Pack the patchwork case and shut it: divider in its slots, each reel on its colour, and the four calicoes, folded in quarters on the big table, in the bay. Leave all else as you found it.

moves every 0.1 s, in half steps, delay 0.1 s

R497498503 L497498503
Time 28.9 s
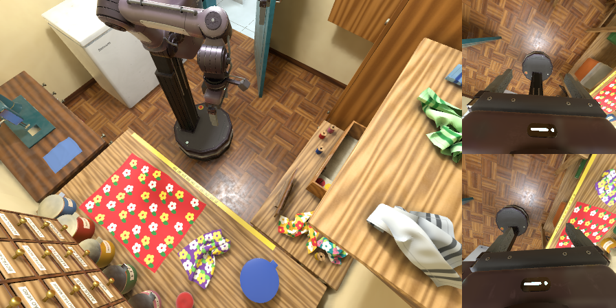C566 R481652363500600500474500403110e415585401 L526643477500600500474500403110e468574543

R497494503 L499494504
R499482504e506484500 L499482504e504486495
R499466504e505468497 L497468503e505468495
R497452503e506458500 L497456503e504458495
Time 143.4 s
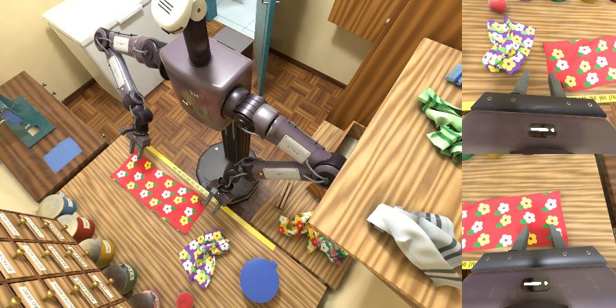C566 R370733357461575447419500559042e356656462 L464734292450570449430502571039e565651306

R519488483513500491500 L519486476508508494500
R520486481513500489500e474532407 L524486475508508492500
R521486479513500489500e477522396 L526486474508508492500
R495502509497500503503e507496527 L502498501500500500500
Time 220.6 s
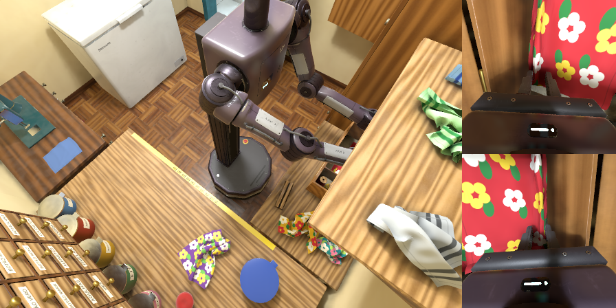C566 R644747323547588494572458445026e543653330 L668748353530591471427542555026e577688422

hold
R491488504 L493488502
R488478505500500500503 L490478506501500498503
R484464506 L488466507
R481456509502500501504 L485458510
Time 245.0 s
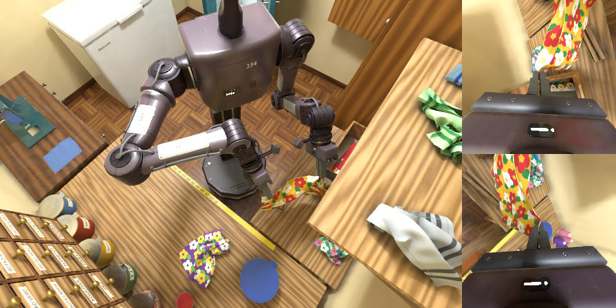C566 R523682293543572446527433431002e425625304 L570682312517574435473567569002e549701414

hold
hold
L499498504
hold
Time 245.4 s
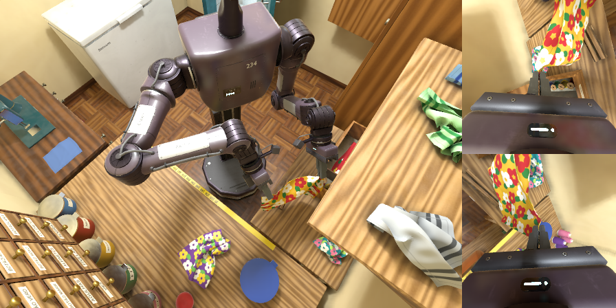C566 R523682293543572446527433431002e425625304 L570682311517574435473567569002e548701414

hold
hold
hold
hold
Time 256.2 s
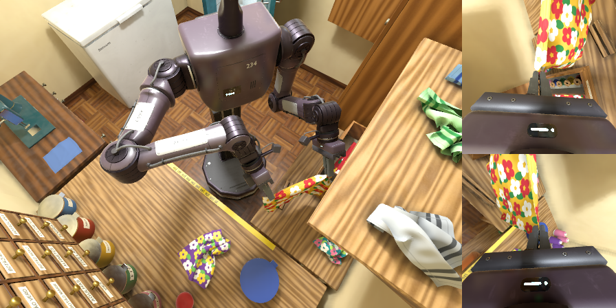C566 R523677292544570444526430433002e425619304 L575678311519571433475570567002e545701411

R498494499
hold
L501498502
hold
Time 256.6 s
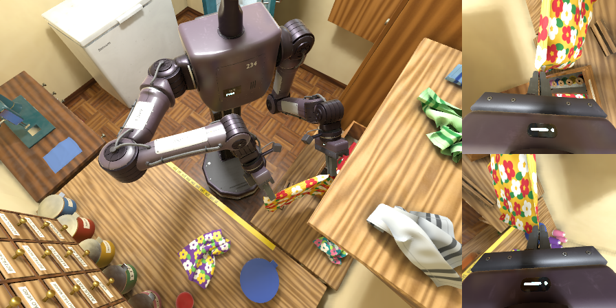C566 R524675291545569444525430433002e425619304 L577676311518571432475571566002e543701409

hold
hold
B500500499
B500498493
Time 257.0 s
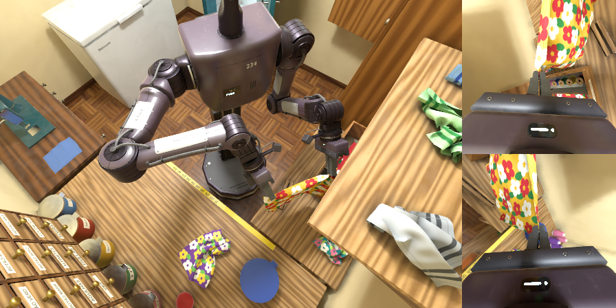C566 R524675291545569444525430433002e424619304 L577676311518571432475571566002e543701409

B499496483
B499494473
B499491463
B499489455
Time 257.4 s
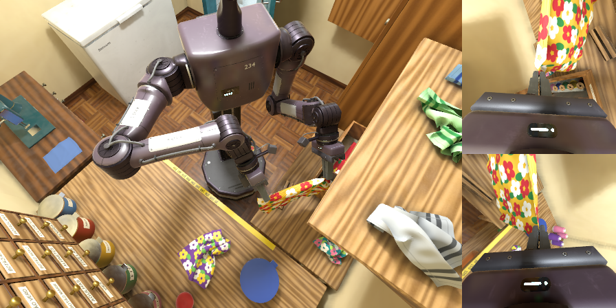C566 R517675290542569441522430432002e418619307 L571676307515571431478571567002e541701406

B498488447
B497486440
B497484434
B497483430
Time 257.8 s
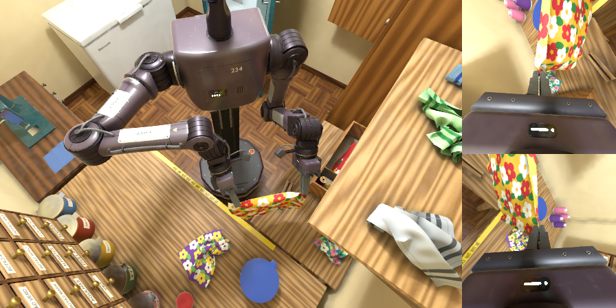C566 R491676285532569436511430430002e396619318 L547676294504571429489571570002e534701396

B497483426
B496482423
B496482421
R497498503 B497482422
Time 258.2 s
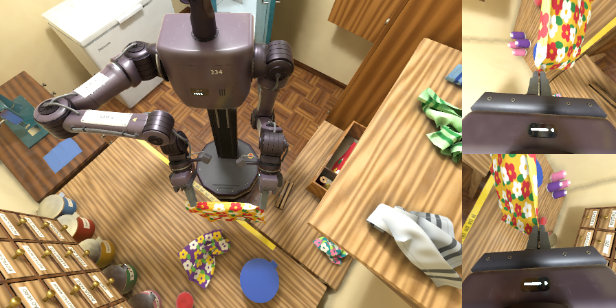C566 R454675287517569430495430429002e369619340 L511676282488571430505571571002e521701385

B497482423
B497483425
B497484429
B497485435
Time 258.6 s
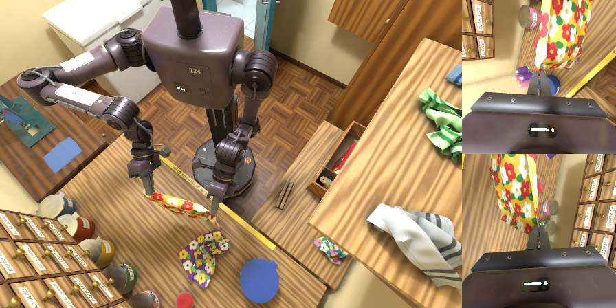C566 R417675297500569428478430432002e347619370 L470676280471571435522571567002e506701377

B497486440
B498488447
B498489455
B499491464
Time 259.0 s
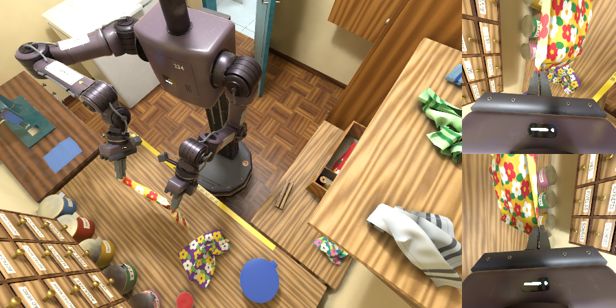C566 R390675312486569429465430438002e335619396 L439676285460571442534571562002e492701373

B499494473
B500496482
hold
hold
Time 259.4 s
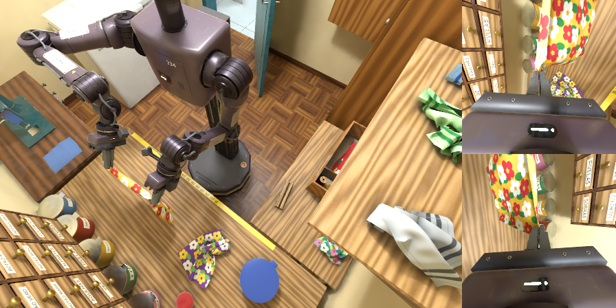C566 R378675321480569431460430441002e331619409 L425676289455571445540571558002e486701372

hold
hold
hold
hold
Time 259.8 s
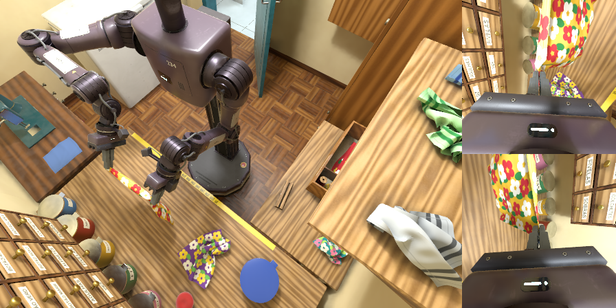C566 R378675320480569431460430441002e331619409 L425676288455571446540571559002e485701372

R501498502500500500500 L501498502
hold
hold
hold
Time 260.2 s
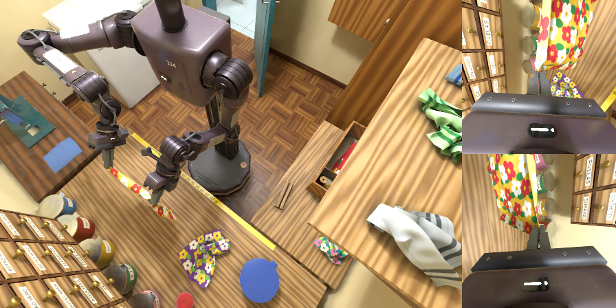C566 R378675320480569431460430441002e331619409 L425676289455571445540571559002e486701372

hold
hold
hold
hold
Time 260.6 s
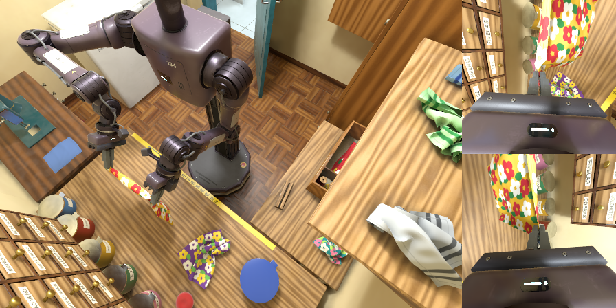C566 R378675320480569431460430441002e331619409 L425676288455571445540571559002e486701372

hold
hold
hold
hold
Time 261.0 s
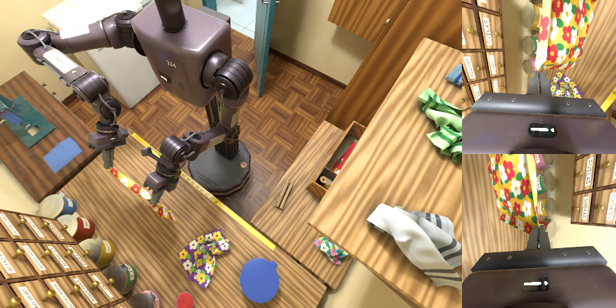C566 R378675320480569431460430441002e331619409 L425676288455571445540571559002e486701372

hold
hold
hold
hold
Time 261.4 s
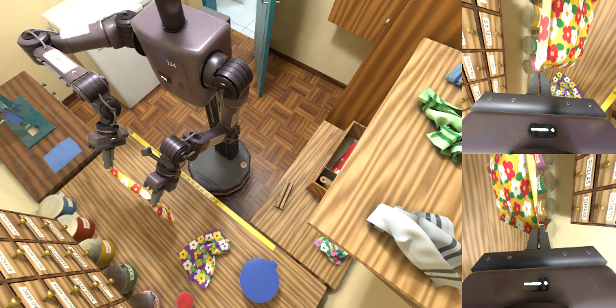C566 R378675320480569431460430441002e331619409 L425676288455571445540571559002e486701372

hold
hold
R502506507502500501500 L505508505502500499500
R504516514504500499500 L509516511503500497500
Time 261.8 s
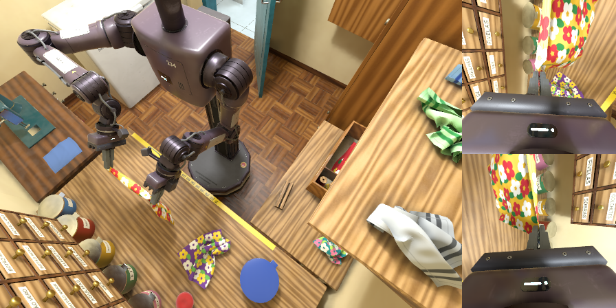C566 R378675320480569431460430441002e331619409 L425676288455571445540571559002e486701372

R509526519507502498500 L514526516505500495500
R510534522507502496500 L515534519508498494500
R509542521510500494500 L514542516510498494500
R503548518510500494500 L511548512510500493500
